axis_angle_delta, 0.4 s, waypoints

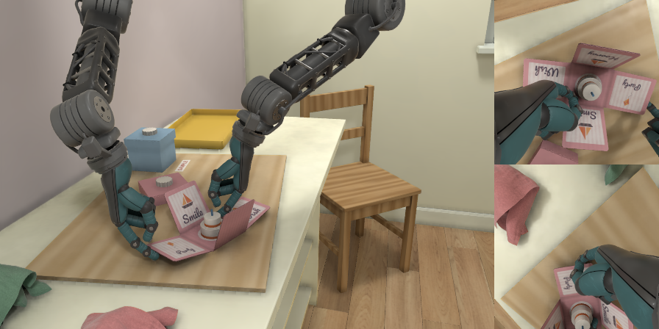R 464 -132 76, -15 85 -50, 8 -49 -87, 0, tips 33 78 94, 29 110 121, 5 40 64, -10 38 59. L 338 -106 75, 16 -91 -39, 6 -38 92, 0, tips 32 -78 94, 29 -107 122, 5 -40 64, -10 -38 58. Base. Camera 1108 81 448, -92 -11 -38, -10 99 -4

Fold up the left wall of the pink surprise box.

right position: -1.8 1.3 3.0; thumb: -0.1 0.0 0.0; ring: 0.0 0.0 0.0
left position: -0.1 0.1 -0.1; rotation: -0.78 0.50 -0.37 0.1; thumb: 0.1 0.0 0.0; index: 0.1 -0.7 -0.3; middle: 0.0 0.0 0.0; ring: 0.0 0.0 0.1
base: 0.0 0.0 0.0
